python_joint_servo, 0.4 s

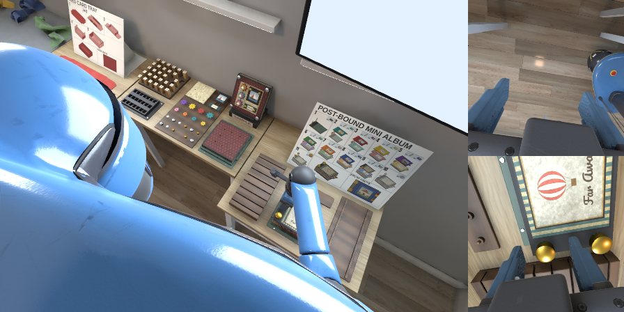R joints -33 8 81 0 -89 122, 421 4 77, 0 0 -100, -100 -2 0, 60. L joints 70 27 76 0 -103 -70, 258 698 200, 0 0 -100, 0 -100 0, 94. Torso joints 831. Base. Camera 84 35 938, 40 25 -88, 54 -84 0
right.servo_j([-0.571, 0.145, 1.412, 0.003, -1.557, 2.124])
right.gripper.move(0.060)
left.servo_j([1.218, 0.467, 1.332, 0.000, -1.800, -1.217])
left.gripper.move(0.094)
torso.move(0.831)
base.move(0.000, 0.000, 0.000)

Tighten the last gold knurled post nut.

right.servo_j([-0.568, 0.137, 1.459, 0.002, -1.597, 2.121])
left.servo_j([1.218, 0.466, 1.334, 0.000, -1.800, -1.218])
